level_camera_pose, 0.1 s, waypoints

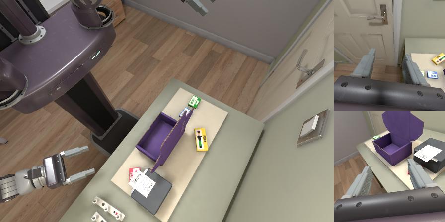R -292 600 111, 85 32 41, 43 2 -90, 75. L 139 381 617, 77 52 -38, -55 23 -81, 58. Base. Camera 777, -2 89 45, 100 3 0
R427650278585532541543502410075 L535595404577552462445523419058 B500500500

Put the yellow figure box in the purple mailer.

R447675270572567517522502402075 L540610382554561442418553480058
